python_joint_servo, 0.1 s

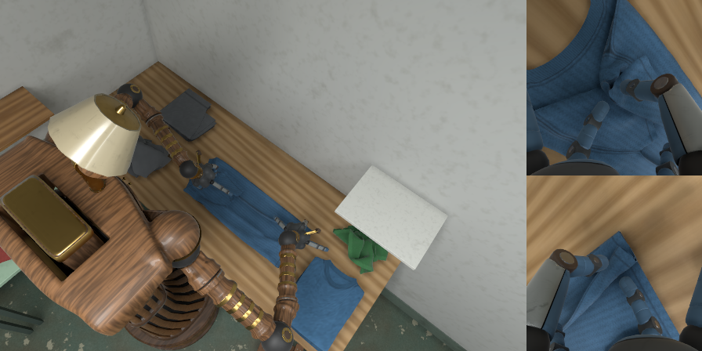R joints 93 67 -121 116 -149 49 40, 596 -445 848, 54 2 -84, -83 -10 -54, 30, tips 0 -25 179, 146 0 158, 0 25 179, -146 0 158. L joints 37 76 -129 127 -153 77 109, 526 92 855, 43 0 -90, 90 0 43, 30, tips 0 25 179, 146 0 158, 0 -25 179, -140 0 163. Torso joints 431. Base. Camera -65 -626 2520, 41 27 -87, 64 -77 6
right.servo_j([1.618, 1.166, -2.111, 2.029, -2.595, 0.859, 0.693])
right.gripper.move(0.030)
right.move_thumb(0.000, -0.025, 0.179)
right.move_index(0.146, 0.000, 0.158)
right.move_middle(0.000, 0.025, 0.179)
right.move_ring(-0.146, 0.000, 0.158)
left.servo_j([0.649, 1.318, -2.244, 2.210, -2.665, 1.345, 1.895])
left.gripper.move(0.030)
left.move_thumb(0.000, 0.025, 0.179)
left.move_index(0.146, 0.000, 0.158)
left.move_middle(0.000, -0.025, 0.179)
left.move_ring(-0.140, 0.000, 0.163)
torso.move(0.431)
base.move(0.000, 0.000, 0.000)

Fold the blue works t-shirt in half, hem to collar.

right.servo_j([1.505, 1.221, -2.060, 1.990, -2.409, 0.988, 0.696])
left.servo_j([0.644, 1.348, -2.188, 2.199, -2.509, 1.315, 1.832])
left.move_ring(-0.144, 0.000, 0.159)
